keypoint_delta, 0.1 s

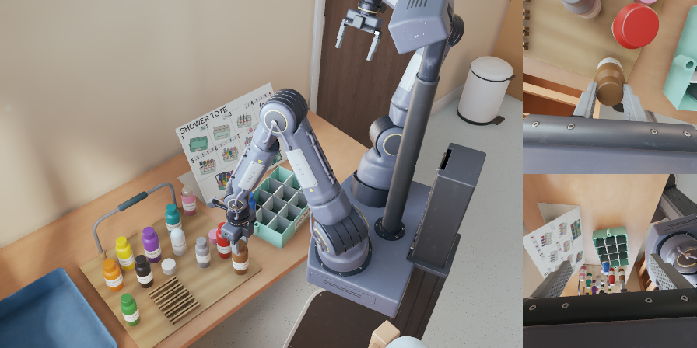R 302 942 1546, -24 92 -30, 77 0 -64, 110. L -70 1281 1004, 0 100 0, 57 0 82, 35. Base. Camera 1412, 0 70 72, 100 0 0

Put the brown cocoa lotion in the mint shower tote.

R500500500 L500493500493500490506500510 B500500500
